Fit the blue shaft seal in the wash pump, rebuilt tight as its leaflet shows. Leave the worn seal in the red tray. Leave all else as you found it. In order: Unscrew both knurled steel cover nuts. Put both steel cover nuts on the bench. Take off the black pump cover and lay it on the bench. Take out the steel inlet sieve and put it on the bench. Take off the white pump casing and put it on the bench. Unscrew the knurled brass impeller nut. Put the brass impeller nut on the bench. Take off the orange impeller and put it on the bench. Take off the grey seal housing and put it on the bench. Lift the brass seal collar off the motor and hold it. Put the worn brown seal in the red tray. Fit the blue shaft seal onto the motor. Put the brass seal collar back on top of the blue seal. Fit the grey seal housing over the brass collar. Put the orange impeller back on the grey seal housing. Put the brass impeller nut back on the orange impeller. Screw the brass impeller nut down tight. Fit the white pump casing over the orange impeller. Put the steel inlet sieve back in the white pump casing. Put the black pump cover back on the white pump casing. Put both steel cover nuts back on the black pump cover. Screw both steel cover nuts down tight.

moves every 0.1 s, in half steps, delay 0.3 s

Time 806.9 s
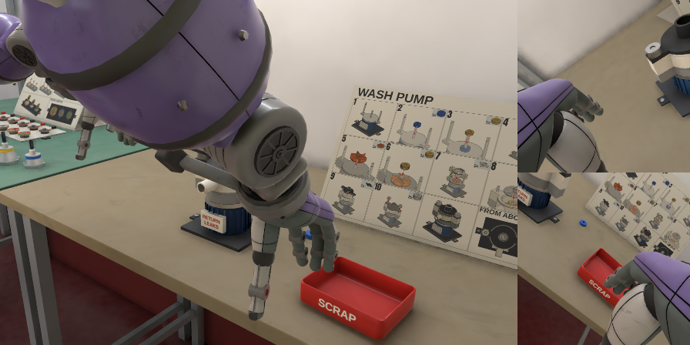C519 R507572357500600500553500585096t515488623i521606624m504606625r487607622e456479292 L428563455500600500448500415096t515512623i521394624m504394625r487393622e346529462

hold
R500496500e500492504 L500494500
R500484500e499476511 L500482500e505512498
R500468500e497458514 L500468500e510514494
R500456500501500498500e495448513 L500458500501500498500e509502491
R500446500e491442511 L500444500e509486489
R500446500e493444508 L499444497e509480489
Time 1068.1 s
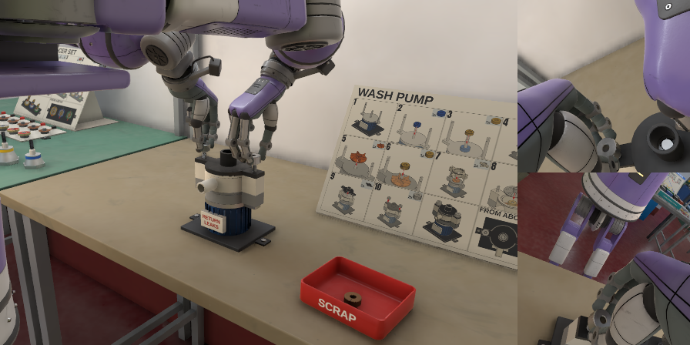C519 R498563445500600500421500439018t515531624i524563625m506564626r490543556e511500393 L473563463500600499472499404018t515471624i525439626m506437625r490457556e396508467

R500506500 L500506500
R500508500 L499508502
R500508500t500511497i498495499m501493497 L500508500
R500508500 L500508500
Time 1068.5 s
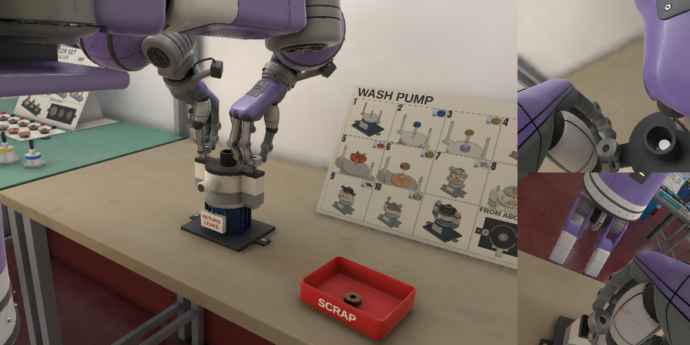C519 R499564444500600500421500439018t515531624i524563625m506564626r490543556e511501393 L474564463500600499472499404018t515471624i525439626m506437625r490457556e396508467

R500508500 L500508500
R500508500 L500506500
L500502500
hold
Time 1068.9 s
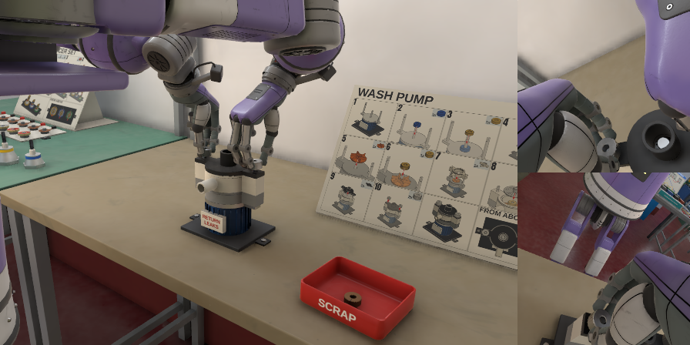C519 R499566444500600500421500439018t515530624i523563625m507564625r490543556e511502393 L474566463500600499472499404018t515471624i525440626m506437625r490457556e396509467

hold
R500502500500506500500t500512496i499494498 L500502500500506500500t503487497i498509497m501503500
R500502500500512500500t500514496i499493498m499492497 L500500500500512500500t503486496
R502500501500524500500 L500500500500524500500i497510496
R502500501500538500500 L500502500500538500500m500504499e468486508
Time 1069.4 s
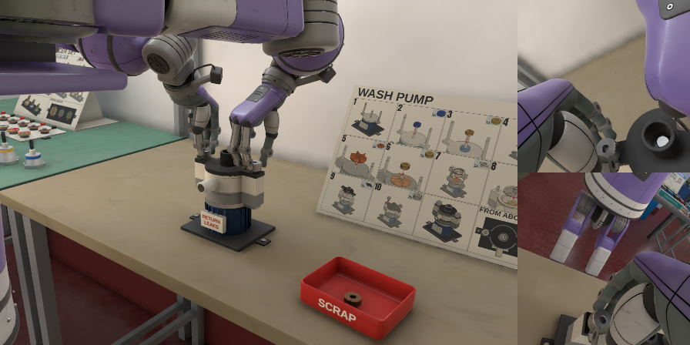C519 R499566444500600500420500439018t515530624i523563625m507564625r490543556e511502393 L474566463500600500471500404018t515471624i525440626m506437625r490457556e396510467

R501502503500566500500t501514496 L500502500500566500500
R501502503502594501500e566492422 L500502500500594500500
R502500501502606501500 L500502500500606500500
R502500501502608501500 L498502499497606501500e447468505
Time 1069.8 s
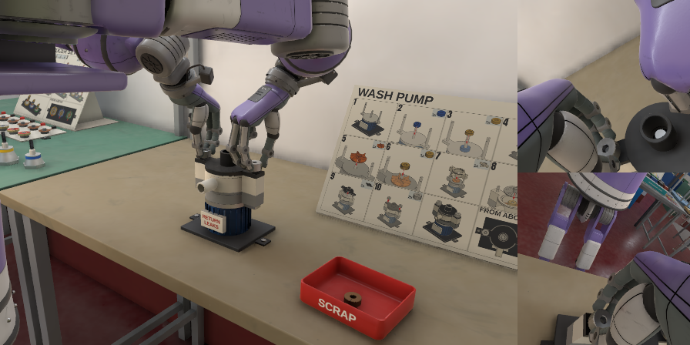C519 R499566444501600499409500458018t514531624i524563625m506564625r490543556e517502387 L474566463500600500451500413018t516471624i524440625m506437625r490457556e389507469

R501500503502594501500 L498502499497594501500e470458504
R502500501502582501500 L499502502498582499500
R503500502502576501500e522466453 L499502502498576499500
R503500502500568500500 L499502502498566499500
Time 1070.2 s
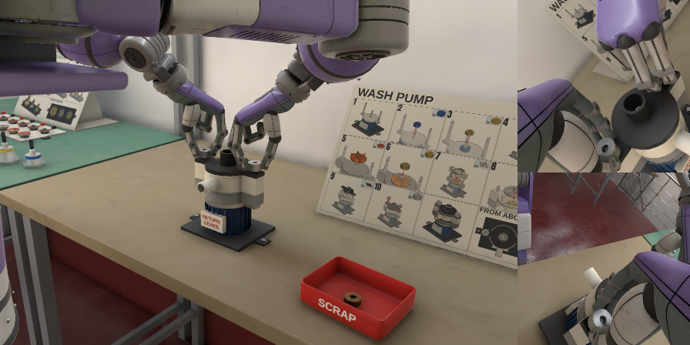C519 R499566444501600499405501531017t515531624i524563625m506564625r490543556e529499368 L474566463499600500405499469018t516471624i523439625m506437625r490457556e378501470

R503502504500564500500 L499502502498562499500t500486496
R503502504501560498500e497434498 L499502502500560500500e522514498
R503500502501560498500 L501502503500560500500
R503500502500552500500e483430518 L501500503498552499500
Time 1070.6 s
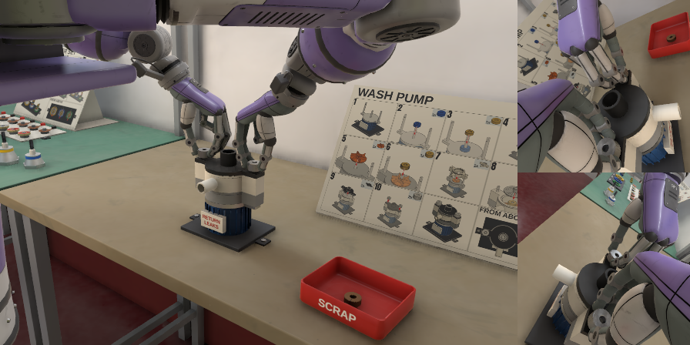C519 R498566444500600499433501574017t515531624i524563625m506564625r490543556e532491361 L474566463500600500402500520018t517471624i523439625m506437625r490457556e379500470

R502502501500546500500e492470507 L501500503497546501500
R502502501500544500500e505510491 L502502501499546502500
R503502502500544500500e514540483 L502500501502544501500t499487496m500504498
R502502501500552500500t500512497m500494498e516560484 L501502503502552501500
